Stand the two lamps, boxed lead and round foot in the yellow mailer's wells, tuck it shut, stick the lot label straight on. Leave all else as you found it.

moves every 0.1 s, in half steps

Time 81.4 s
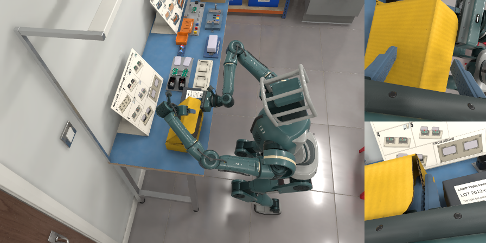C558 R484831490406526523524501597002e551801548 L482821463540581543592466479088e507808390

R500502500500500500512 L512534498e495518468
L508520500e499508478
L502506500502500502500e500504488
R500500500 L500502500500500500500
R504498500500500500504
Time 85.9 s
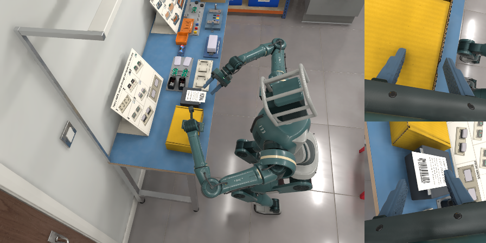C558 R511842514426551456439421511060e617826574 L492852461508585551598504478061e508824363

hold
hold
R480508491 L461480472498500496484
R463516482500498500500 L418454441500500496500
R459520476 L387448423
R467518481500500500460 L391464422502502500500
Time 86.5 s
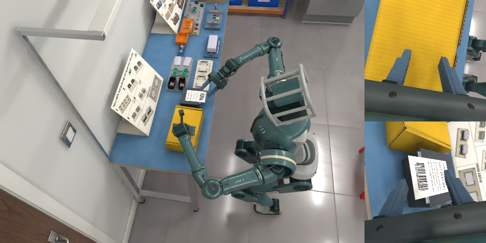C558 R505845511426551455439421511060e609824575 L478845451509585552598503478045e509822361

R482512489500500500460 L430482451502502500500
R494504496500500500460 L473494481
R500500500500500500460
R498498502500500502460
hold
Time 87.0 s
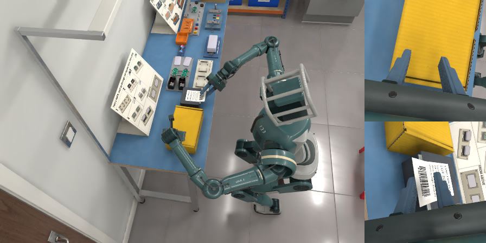C558 R504846510426551455439421511023e606823575 L469843444510585552597503477045e509821361

hold
hold
hold
hold
hold
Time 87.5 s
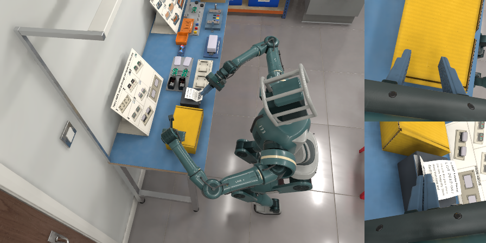C558 R502845510425549455441420511000e606823575 L469843444510585552597503477045e509821361

hold
R502486500
R502464500
R494438502e490476496
R486428497500502498500
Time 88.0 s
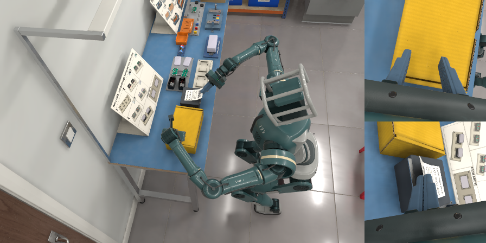C558 R503839510426550455440421511000e605821575 L469843444510585552597503477045e509821361

R471426471
R459436440
R452458410500502500500
R451478390
R451490382500502502500
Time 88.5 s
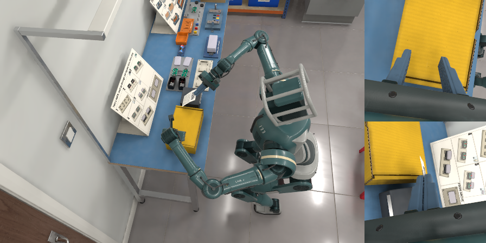C558 R492825493426551456439422512000e584805570 L469843444510585552597503478045e509821361

R451492382500502502500e389438437
R455500386e397448428
R460508394500502502500e407464428 Le502492498
R473518419e428486443
R486524447e452500464
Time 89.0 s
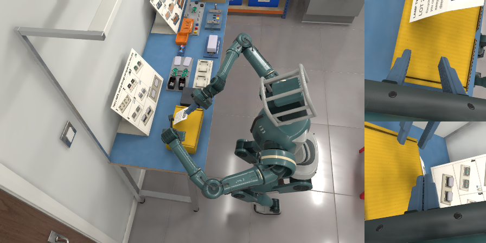C558 R482826465425551458440421513000e559794553 L469843444510585552597503478045e509820360

R495516474
hold
R500500500
hold
hold
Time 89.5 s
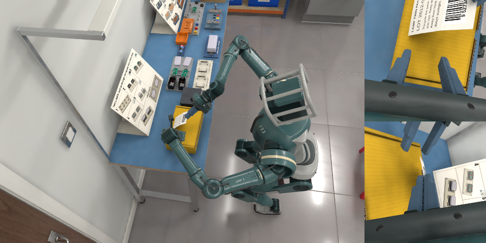C558 R481828461425550458440421513000e556795551 L469843444510585552597503478045e509820360

hold
R510520496500502500500
R520538493 L502500504
R526550493500502500500 L505504524
R526550493 L510508548
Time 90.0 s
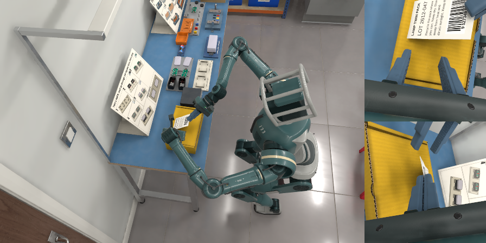C558 R484834460424550459440421514000e555798551 L470843446510585552597503478045e509820362

R524548495e490524502 L515514571
R518542495e492520502 L517516581
R512536498e492518500 L515520567
R506530498 L510526544500500500500
R504516498 L505530526
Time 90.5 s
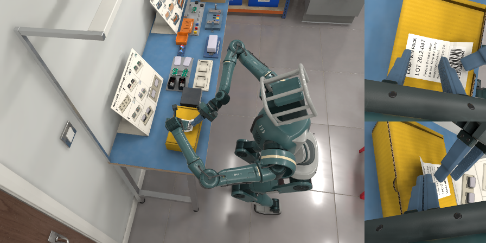C558 R488845459424550459440421514000e552804552 L473848463510585552597503477045e506821373

R502506500 L505530518
L502518508
R500502500500500498500
L500508502
hold
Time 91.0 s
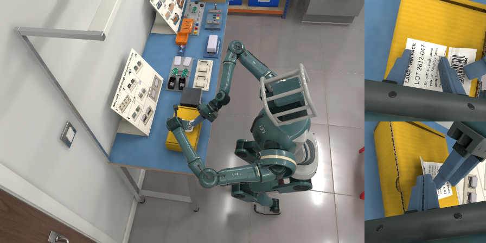C558 R488845459424550459440421514000e552804552 L474851465510585552597503477045e506823374

R500502500500500500514
hold
hold
hold
R502496502
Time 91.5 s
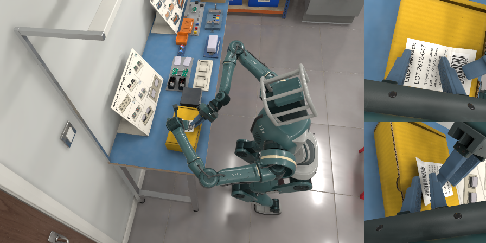C558 R488846459424550459440421514014e552805552 L474851465510585552597503477045e506823374

R516484511
R535470525500500500536
R552456550
R559450574 L504508502
R556450590e625494567 L516510499
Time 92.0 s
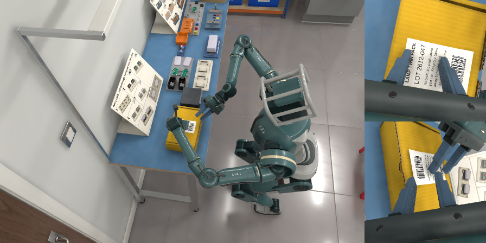C558 R497839467424550459440421514030e566802561 L474851465510585552597503477045e506823374

R550454592 L532510495
R539466574 L542510492
R526478553 L544510490
R511488528 L542510490
L540512490
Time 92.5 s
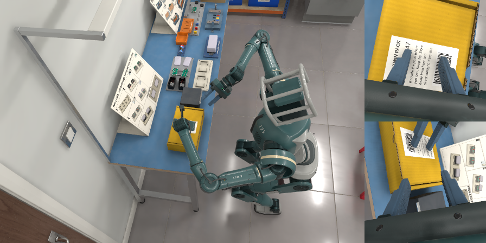C558 R507829485424550459440421514050e589806571 L481851463509584553597503478045e507823368

L526510495
hold
L506510500
hold
L504506500
L504488498
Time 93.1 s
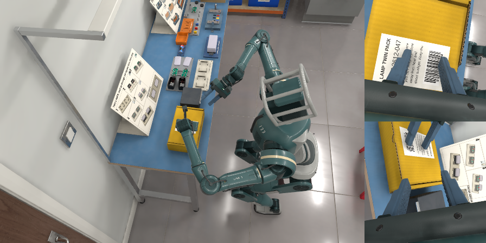C558 R507829486424550459440421514050e589806571 L485851462509584553597503478045e507823366

L504466492500498500500
L501444466504486500500
L501440434506476498500
L500446410508468498500
L500450402508464498500
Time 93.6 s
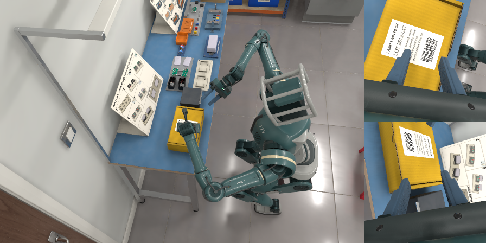C558 R507829486424550459440421514050e589806571 L486839450502583556600503493045e512819354

L502454404508464496500
L502458412508466496500
L501468430506474498500
L500480452504484498500
L499490478502492498500
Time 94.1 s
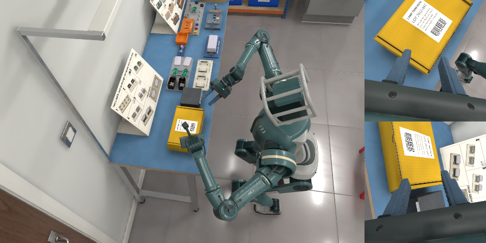C558 R507829486424550459440421514050e589806571 L486829430488579560598500519045e523818336

hold
L500500500
hold
hold
hold
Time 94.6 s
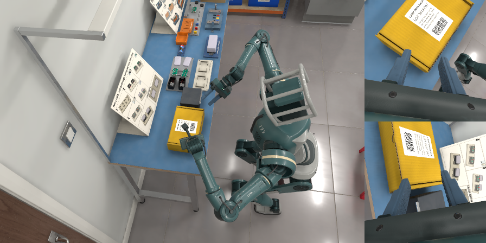C558 R507829486424550459440421514050e589806571 L486829429488579560598499521045e523818336

hold
hold
hold
hold
hold
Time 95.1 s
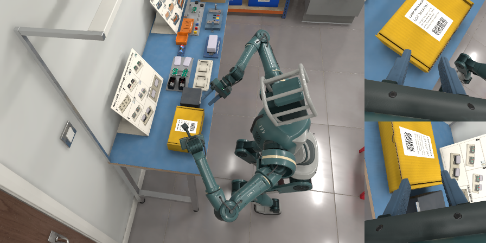C558 R507829486424550459440421514050e589806571 L486829429488579560598499520045e523818336

done
